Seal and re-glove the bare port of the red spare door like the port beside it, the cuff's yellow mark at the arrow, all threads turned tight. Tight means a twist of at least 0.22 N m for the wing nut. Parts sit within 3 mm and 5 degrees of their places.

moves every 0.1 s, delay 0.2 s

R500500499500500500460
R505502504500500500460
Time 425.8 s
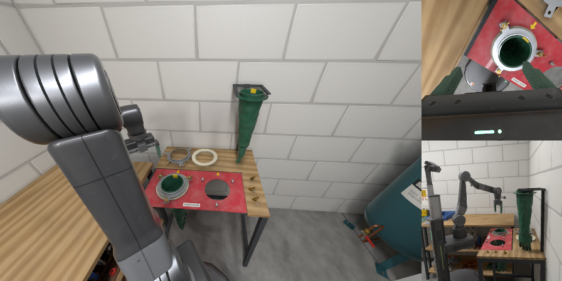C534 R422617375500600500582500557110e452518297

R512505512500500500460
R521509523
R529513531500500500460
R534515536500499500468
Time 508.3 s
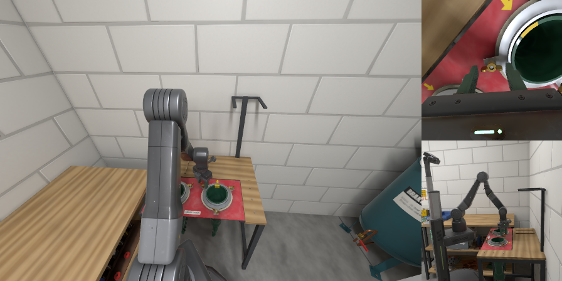C534 R486678389500600500574500433049e468539344

R506500504500500500460
R503499497500500500460
R502499495
R502499495
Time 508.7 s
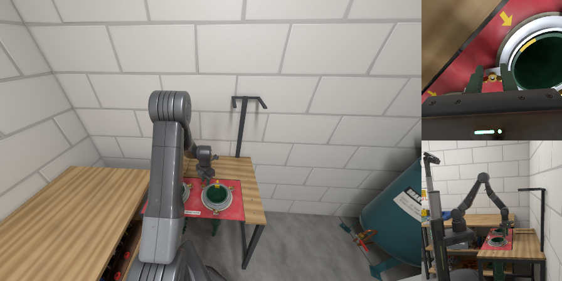C534 R490678393500600500574500433019e470541346

R501499495
R501499495
R501499496
R501499490501498500500
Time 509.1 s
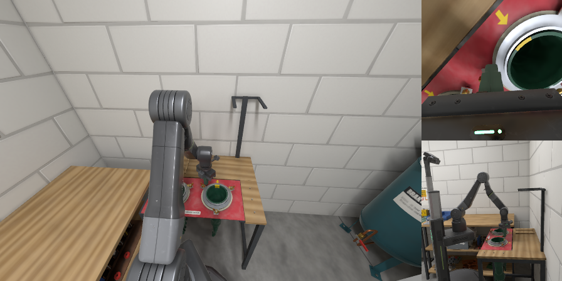C534 R491678391500600500574500433000e471541346

R500499481500495500500
R493499478500493500500
R482500482500493500500
R475500492500493500500
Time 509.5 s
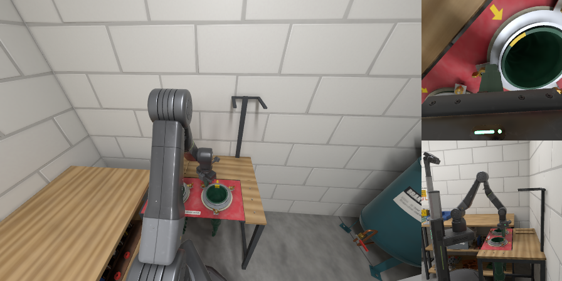C534 R491677387500600500576500435000e471539344

R474500504500492500500
R480500514500492500500
R488499522500493500500
R499499525500493500500
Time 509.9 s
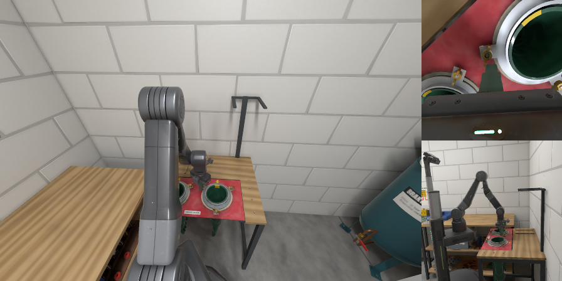C534 R482678384500600500583500444000e465538342

R511499523500493500500
R520499516501493500500
R525499506501493500500
R524499494500493500500
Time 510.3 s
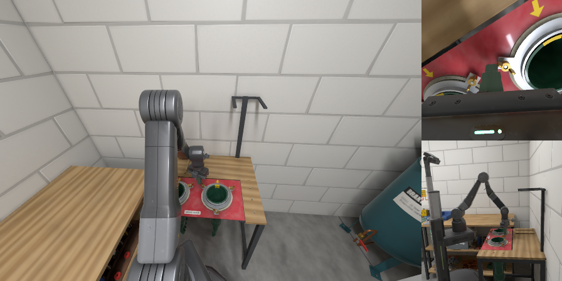C534 R481678393500600500589500454000e465541346

R520500484500493500500
R511500476500493500500
R501499472500493500500
R489499476500492499500
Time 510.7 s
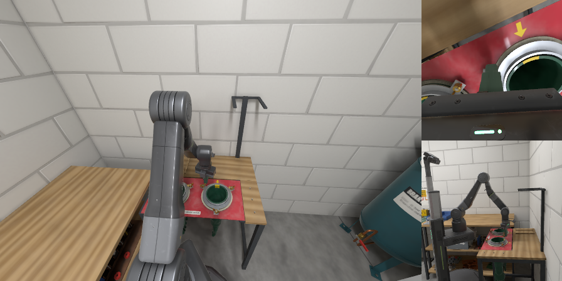C534 R491678392500600500593500464000e471541346

R480499482500492499500
R475499493500493500500
R475500504500493500500
R480500514500493500500
